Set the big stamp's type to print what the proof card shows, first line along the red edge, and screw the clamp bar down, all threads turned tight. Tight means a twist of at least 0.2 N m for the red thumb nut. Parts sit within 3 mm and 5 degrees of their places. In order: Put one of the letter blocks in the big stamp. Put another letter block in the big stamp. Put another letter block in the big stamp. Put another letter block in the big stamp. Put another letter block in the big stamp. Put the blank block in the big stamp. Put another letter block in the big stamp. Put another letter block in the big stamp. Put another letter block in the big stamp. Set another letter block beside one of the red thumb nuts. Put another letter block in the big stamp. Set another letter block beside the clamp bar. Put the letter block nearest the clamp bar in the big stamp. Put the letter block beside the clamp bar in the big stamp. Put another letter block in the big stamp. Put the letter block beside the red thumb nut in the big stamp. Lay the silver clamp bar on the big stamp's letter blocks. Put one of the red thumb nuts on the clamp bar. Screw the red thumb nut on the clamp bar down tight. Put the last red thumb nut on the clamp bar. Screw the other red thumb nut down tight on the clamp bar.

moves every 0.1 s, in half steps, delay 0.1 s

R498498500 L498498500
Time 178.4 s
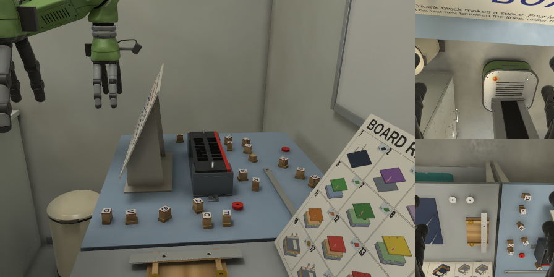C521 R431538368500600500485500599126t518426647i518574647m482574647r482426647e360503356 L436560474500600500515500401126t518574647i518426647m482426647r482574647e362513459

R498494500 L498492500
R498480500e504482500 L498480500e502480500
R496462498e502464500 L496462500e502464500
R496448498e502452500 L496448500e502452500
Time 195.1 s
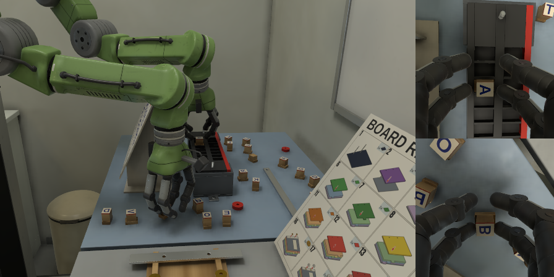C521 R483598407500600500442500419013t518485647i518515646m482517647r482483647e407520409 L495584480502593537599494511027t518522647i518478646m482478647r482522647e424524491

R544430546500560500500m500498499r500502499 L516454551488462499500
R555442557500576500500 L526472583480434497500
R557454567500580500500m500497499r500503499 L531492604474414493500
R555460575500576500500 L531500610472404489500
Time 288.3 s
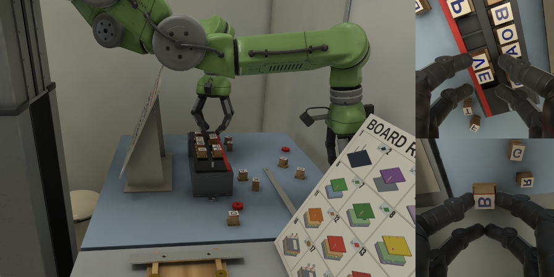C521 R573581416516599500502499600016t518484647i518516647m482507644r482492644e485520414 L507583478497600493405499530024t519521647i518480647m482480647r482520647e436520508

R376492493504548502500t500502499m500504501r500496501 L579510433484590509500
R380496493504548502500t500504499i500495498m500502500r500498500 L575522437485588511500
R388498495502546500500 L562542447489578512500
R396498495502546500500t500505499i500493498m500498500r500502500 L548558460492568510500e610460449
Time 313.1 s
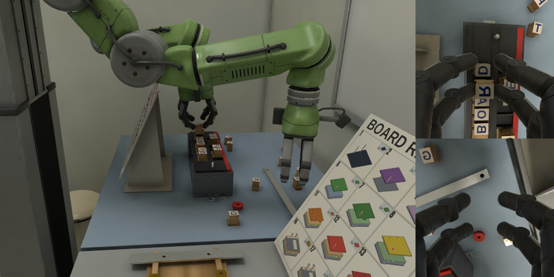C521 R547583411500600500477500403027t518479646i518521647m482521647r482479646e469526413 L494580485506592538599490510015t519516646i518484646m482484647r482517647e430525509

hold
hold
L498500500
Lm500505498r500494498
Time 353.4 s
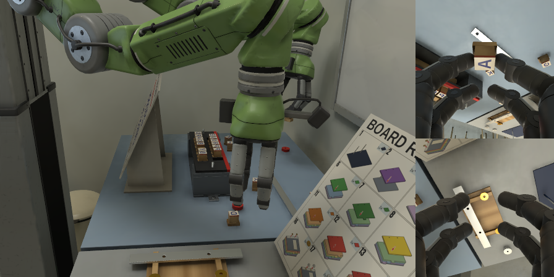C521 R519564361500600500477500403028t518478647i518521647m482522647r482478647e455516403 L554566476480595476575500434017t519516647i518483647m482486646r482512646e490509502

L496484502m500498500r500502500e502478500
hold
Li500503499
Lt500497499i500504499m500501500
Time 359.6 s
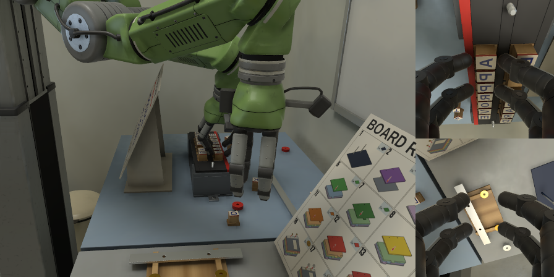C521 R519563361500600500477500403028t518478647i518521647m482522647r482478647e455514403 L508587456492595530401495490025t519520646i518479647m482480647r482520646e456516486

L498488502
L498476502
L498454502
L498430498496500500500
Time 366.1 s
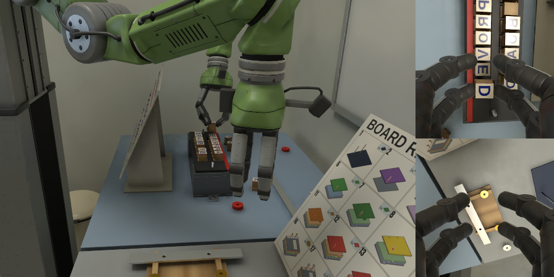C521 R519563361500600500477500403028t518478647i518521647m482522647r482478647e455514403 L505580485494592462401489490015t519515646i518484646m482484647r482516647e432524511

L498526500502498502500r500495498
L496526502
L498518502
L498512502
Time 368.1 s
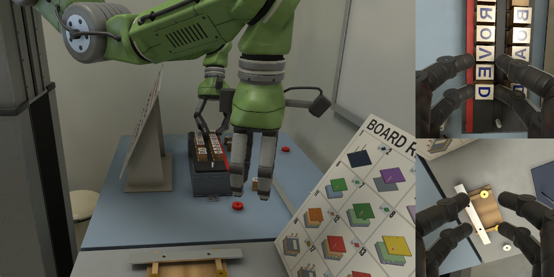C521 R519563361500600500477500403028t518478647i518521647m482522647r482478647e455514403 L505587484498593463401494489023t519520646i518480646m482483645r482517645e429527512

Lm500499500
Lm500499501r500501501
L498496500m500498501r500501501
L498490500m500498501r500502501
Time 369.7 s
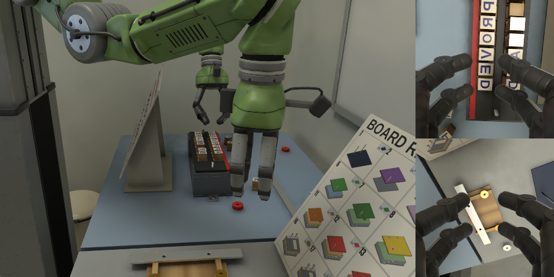C521 R519563361500600500477500403028t518478647i518521647m482522647r482478647e455514403 L505579484505593464401500486024t519520646i518479646m482480646r482520646e425525512

Lt500524505i500473505m500473505r500527505
Lt500539502i500459502m500459502r500541502
Lt500543497i500457497m500457497r500543497
Lt500527496m500471495r500529495
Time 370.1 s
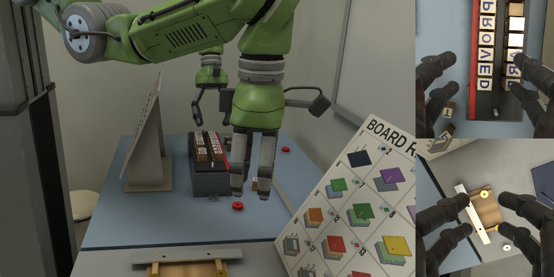C521 R519563361500600500477500403028t518478647i518521647m482522647r482478647e455514403 L505578484505593464401500486074t519545652i518455652m482455652r482545652e425525512

Lt500515496
hold
hold
hold
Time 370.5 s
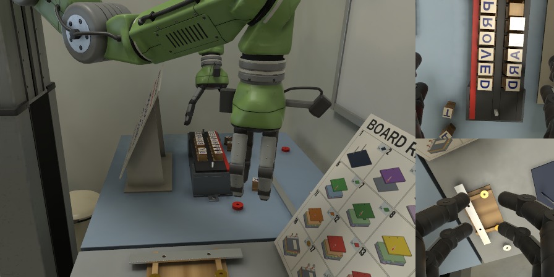C521 R519563361500600500477500403028t518478647i518521647m482522647r482478647e455514403 L505578484505593464401500486126t519574647i518427647m482427647r482573647e425525512

L520502493502524500500t500495500i500503500m500503500r500497500
L543502484506552500500t500489500i500508500m500509500r500491500
L563502475508580498500t500488500i500511500m500511500r500489500
L569504471510598496500t500490499i500510499m500510499r500490499
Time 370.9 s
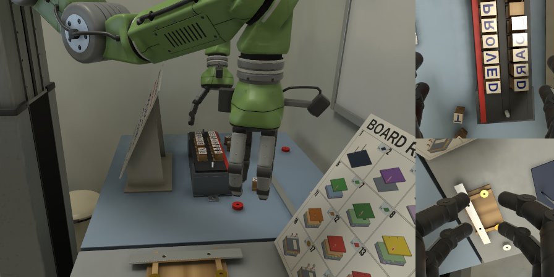C521 R518563362500600500477500403028t518478647i518521647m482522647r482478647e455514403 L510579482496594467401500511118t519567647i518433647m482433647r482567647e440524510

L569502471512606495500t500493500i500510499m500510499r500490499
L561500471510610490500t500494500i500510499m500511499r500489499
L557500473509610488500t500495500i500511500m500512500r500488500
L553504474507610486500t500494500i500512499m500513498r500487498
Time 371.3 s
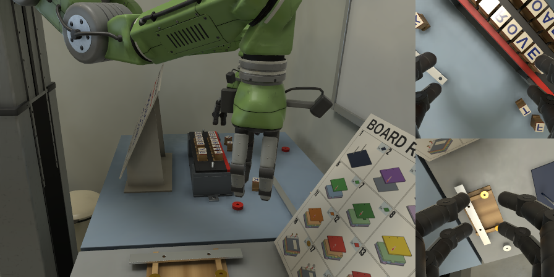C521 R519563361500600499477499403028t518478647i518521647m482522647r482478647e455514403 L523580477481596481429500571097t519558647i518444647m482445646r482555646e459521505

L551510476505610486500t500493500i500512495m500513493r500487493
L547518478501612484500t500492500i500513490m500513488r500487488
L545528480499612484500t500491499i500513486m500512487r500488487
L541538482497612484500t500491495i500511489m500511491r500489491
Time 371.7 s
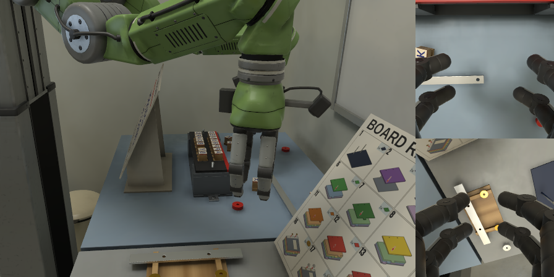C521 R519563361500600500477500403028t518478647i518521647m482522647r482478647e455514403 L535583472483599501512501599068t519548647i518463639m482465637r482536637e473517495

L533548485493612486500t500491491i500510494m500510496r500490496
L525558489491610488500t500491488i500509498m500509499r500491499
L518566495489606487500t500489489i500506500m500505500r500495500
L512570499486600489500t500490493i500504500m500503500r500497500
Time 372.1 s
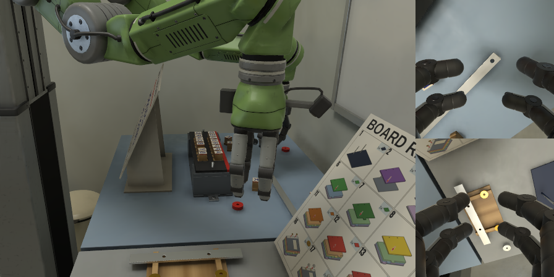C521 R519563361500600500477500403028t518478647i518521647m482522647r482478647e455514403 L543594468494600506580502560043t519535635i518476631m482476631r482524631e475518493

L506566502490578492500t500492497
L502554504492552494500t500493499
L500530502496526496500t500500499i500504498m500504498r500496498
Lt500499500i500501500m500501500r500499500
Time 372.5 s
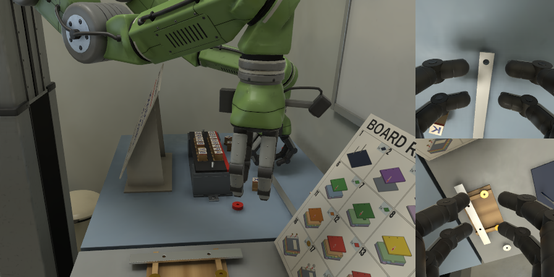C521 R519563361500600500477500403028t518478647i518521647m482522647r482478647e455514403 L544607468499600501599501514030t519524631i518478631m482478631r482522631e476519493

L498500502t500499500i500503499m500503499r500497499
Lt500494499i500506498m500506498r500494498
Lt500497500i500499500m500498500r500501500
Li500497501r500503501
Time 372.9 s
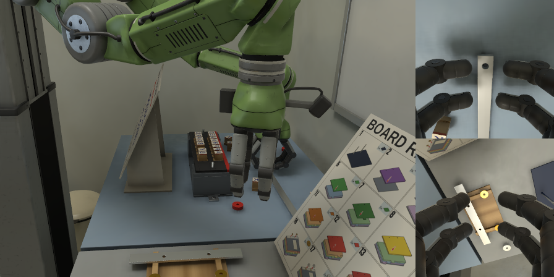C521 R519563361500600500477500403028t518478647i518521647m482522647r482478647e455514403 L544607468499600501599500513025t519522630i518482629m482482630r482518630e476519493

L500498502t500501501
Lm500498501
hold
hold
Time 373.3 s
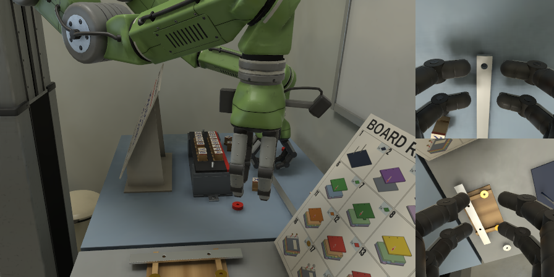C521 R519563361500600500477500403028t518478647i518521647m482522647r482478647e455514403 L544607468500600501599500513026t519521631i518479630m482479630r482521630e476519493

L496512502498500500500
L496526502496502500500
L496528502
L498518500
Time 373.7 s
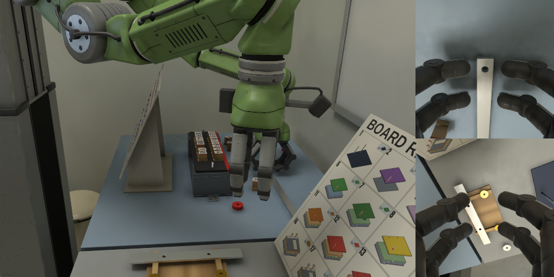C521 R519563361500600500477500403028t518478647i518521647m482522647r482478647e455514403 L544611468499600499599501512026t519522631i518479630m482478631r482521630e478518493

L498508502500500498500
hold
hold
hold
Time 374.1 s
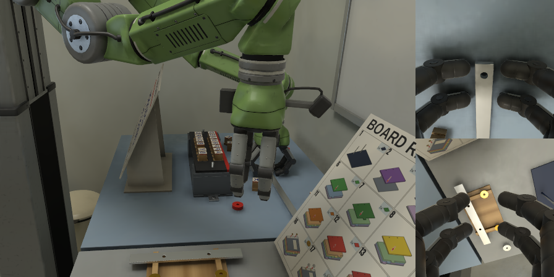C521 R519563361500600500477500403028t518478647i518521647m482522647r482478647e455514403 L544612468500600499599500512026t519521630i518479630m482478630r482521630e478518493

Le506490496
hold
Le510484496
Le514480495
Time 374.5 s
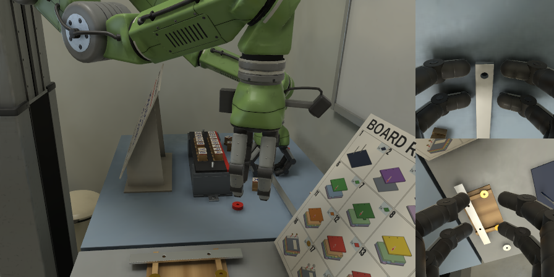C521 R519563361500600500477500403028t518478647i518521647m482522647r482478647e455514403 L544612468500600499599500512026t519521630i518479630m482478630r482521630e479516492

hold
Le516476493
Lt499501501i500499501e516476493
Le518472493
hold
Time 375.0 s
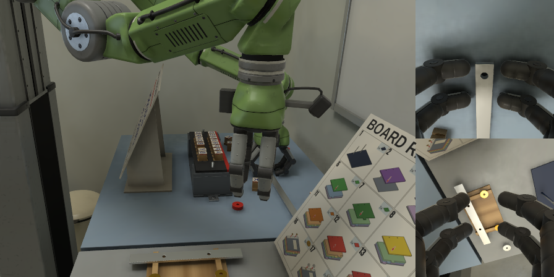C521 R519563361500600500477500403028t518478647i518521647m482522647r482478647e455514403 L544612468500600500599500512026t518521630i518479630m482478630r482521630e479515492

hold
L496480500
L496462500
L498466502t501500500
L498484502
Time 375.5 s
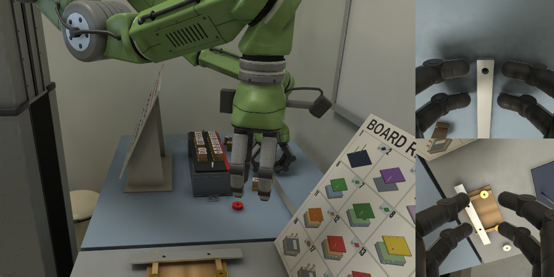C521 R519563361500600500477500403028t518478647i518521647m482522647r482478647e455514403 L544608468500600499599500512028t518522631i518478631m482478631r482521630e476518494

hold
hold
hold
L498512502
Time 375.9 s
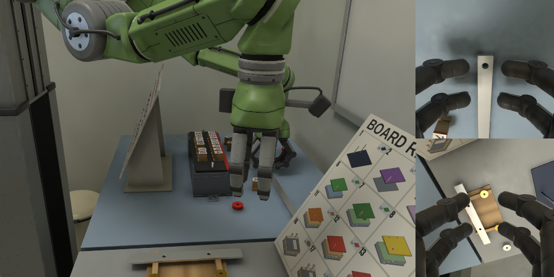C521 R519563361500600500477500403028t518478647i518521647m482522647r482478647e455514403 L544607468500600499599500512028t519522631i518478631m482478631r482521630e476517493

L498524502502498500500
L498526502
L498518500500500500500
hold
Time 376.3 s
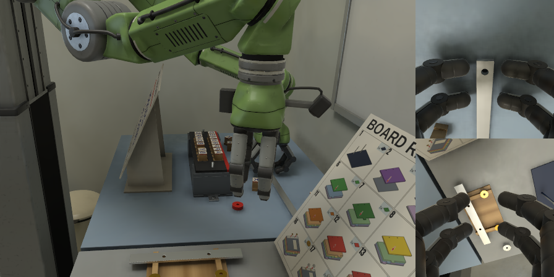C521 R519563361500600500477500403028t518478647i518521647m482522647r482478647e455514403 L544612468500600500599500513028t519522631i518478631m482478631r482521630e480515492

hold
hold
Lt500495500i500505500m500505500r500495500
hold
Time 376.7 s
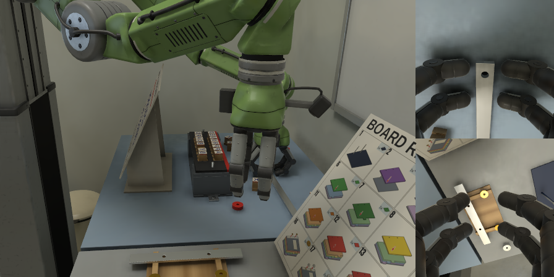C521 R519563361500600500477500403028t518478647i518521647m482522647r482478647e455514403 L544612468500600500599500513025t519521631i518479631m482479631r482520630e480514492

L498500502i500505500m500505500r500495500
Lt500497500i500505500m500505500r500495500
Li500505500m500505500r500495500
Lt500497500i500505500m500505500r500498500
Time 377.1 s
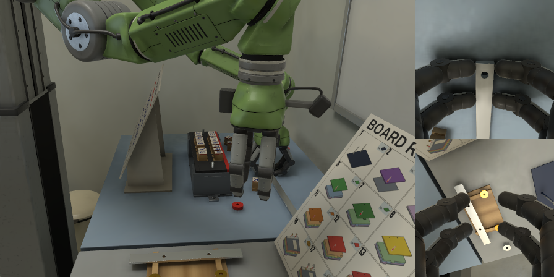C521 R519563361500600500477500403028t518478647i518521647m482522647r482478647e455514403 L544612468500600500599500513014t519516631i518485631m482485631r482515631e480514492

Lt500499500i500499500m500499500r500501500
Lt500496497i500509495m500509495r500490495
Lt500490493i500518489m500518489r500481489
Lt500485490i500524483m500524483r500475483
L498494502t500486491i500523484m500523484
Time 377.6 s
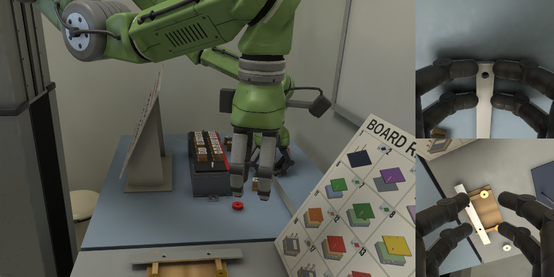C521 R519563361500600500477500403028t518478647i518521647m482522647r482478647e455514403 L544612468500600500599500513012t519514630i518486630m482486630r482514630e480514492

L498488502
L498470500
L496450500
L488424495
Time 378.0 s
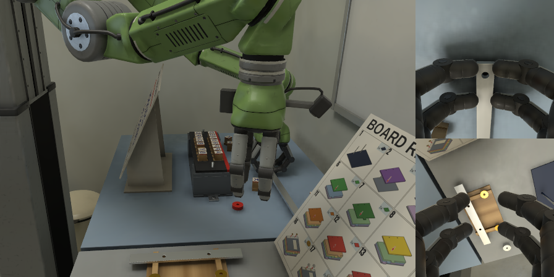C521 R519563361500600500477500403028t518478647i518521647m482522647r482478647e455514403 L544609468500600500599500513011t519514630i518486630m482486630r482514630e478516493

L476398489
L459392476500494500500
L440404461500482502500
L432434457500456502500
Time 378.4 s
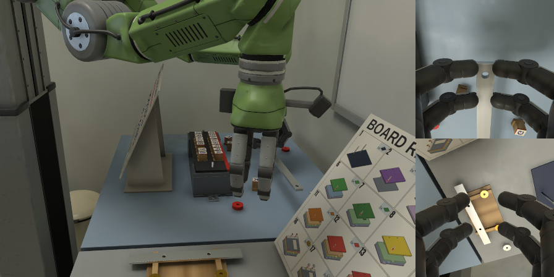C521 R519563361500600500477500403028t518478647i518521647m482522647r482478647e455514403 L536587463501600500598499518011t519514630i518486630m482486630r482514630e465521494

L440464461500420502500
L449486468500394504500
L457494472498384504500
L461498476498384502500
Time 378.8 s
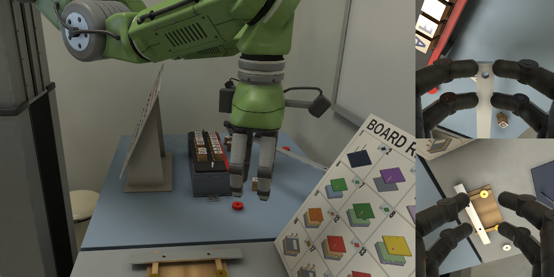C521 R519563361500600500477500403028t518478647i518521647m482522647r482478647e455514403 L526582456500600500565500576011t519514630i518486630m482486630r482514630e458521494

L463500478498384500500
L463498478500384500500
L463498478500384502500e484500499
L465500478498382500500e484502499
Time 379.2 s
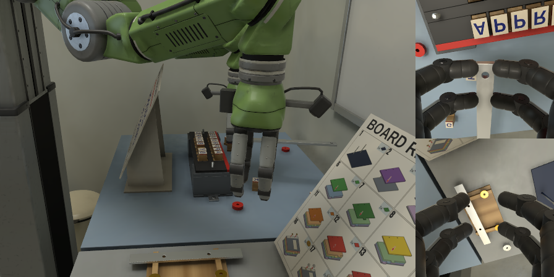C521 R519563361500600500477500403028t518478647i518521647m482522647r482478647e455514403 L519582451500600500498500600011t519514630i518486630m482486630r482514630e455521493

L465502480498384500500e482502501
L463502478498384500500
L463504478500384500500
L461506476500386500500
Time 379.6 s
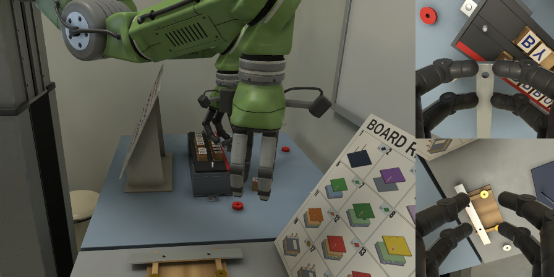C521 R519563361500600500477500403028t518478647i518521647m482522647r482478647e455513403 L511583446500600500418500557011t519514630i518486630m482486630r482514630e450520493

L459510476500390500500
L465518480498408500500
L478528489500436500500
L492526498500464500500
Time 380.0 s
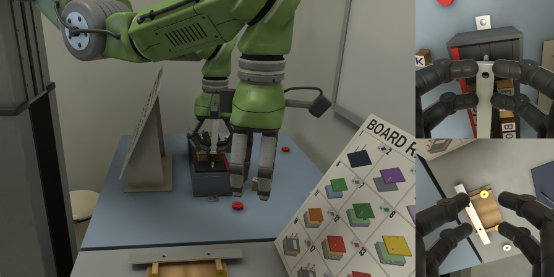C521 R519563361500600500477500403028t518478647i518521647m482522647r482478647e455513403 L505587442500600500400500495011t519514630i518486630m482486630r482514630e447520493

hold
hold
hold
hold
L498502502
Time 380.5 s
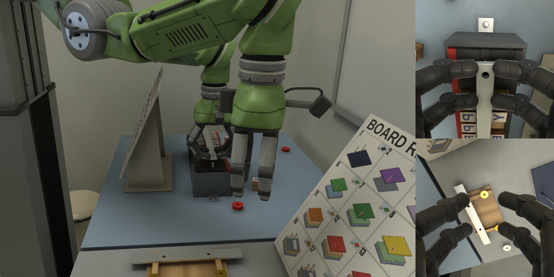C521 R519563361500600500477500403028t518478647i518521647m482522647r482478647e455513403 L505589442500600500401500489011t519514630i518486630m482486630r482514630e447520493

L498506502
L498510502502500500500
L498512502
L498514502
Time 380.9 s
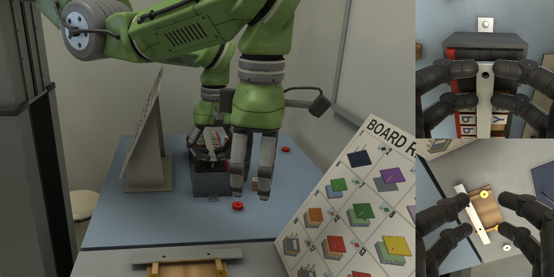C521 R519563361500600500477500403028t518478647i518521647m482522647r482478647e455513403 L505590442500600500401500489011t519514630i518486630m482486630r482514630e447520493

L498512502
L498510502500498500500
L498508502i501523485m501523485r500475482
L498506502500500500500
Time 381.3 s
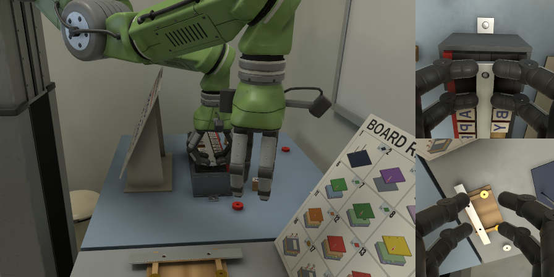C521 R519563361500600500477500403028t518478647i518521647m482522647r482478647e455513403 L505593442500600500401500488011t519514630i518486630m482486630r482514630e447521493

L498504502500504500500
L498504502500502500500
L498504502500496498500
hold
